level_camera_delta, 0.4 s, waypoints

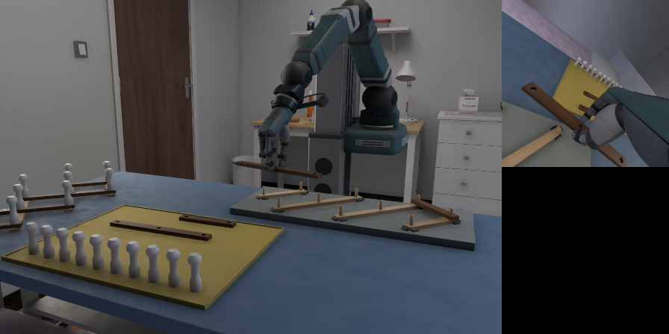R 56 220 1001, 4 100 -4, -68 0 -73, 8, tips 15 30 124, 16 60 126, 7 44 66. Base. Camera 1127, 0 22 98, 100 1 0

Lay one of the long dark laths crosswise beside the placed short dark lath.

R499500500500500500492t500506499i501494498m500500500 B627494441
